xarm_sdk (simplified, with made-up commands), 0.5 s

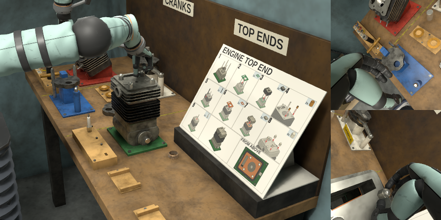R 617 -35 991, 0 -1 -100, 90 44 -1, 13, tips 14 21 90, 15 57 91, 6 36 60. L 455 230 1047, -1 -42 -91, 0 -91 42, 32, tips 13 -16 105, 20 -61 105, 5 -62 105. Base. Camera 96 -1165 1477, 42 79 -44, 89 -46 2
right.set_servo_cartesian([617.0, -35.1, 991.2, -179.6, 0.6, 115.9])
right.set_gripper_position(137)
right.move_thumb(13.9, 21.1, 90.3)
right.move_index(14.7, 56.8, 91.4)
right.move_middle(5.7, 36.4, 60.3)
left.set_servo_cartesian([455.3, 230.3, 1046.8, 155.0, 0.5, -0.4])
left.set_gripper_position(343)
left.move_thumb(12.8, -16.4, 104.9)
left.move_index(20.3, -61.2, 105.4)
left.move_middle(5.1, -61.8, 105.3)
base.move(0.0, 0.0, 0.0)

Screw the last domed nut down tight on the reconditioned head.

right.set_servo_cartesian([619.9, -33.1, 991.6, -179.6, 0.3, 170.5])
right.set_gripper_position(55)
right.move_thumb(14.3, 25.8, 90.3)
right.move_index(14.6, 50.7, 91.4)
right.move_middle(5.7, 36.4, 61.7)
left.set_servo_cartesian([455.3, 229.9, 1046.8, 155.1, 0.5, -0.4])
left.move_thumb(12.4, -16.1, 104.9)
left.move_index(20.5, -61.4, 105.8)
left.move_middle(5.0, -62.1, 105.2)
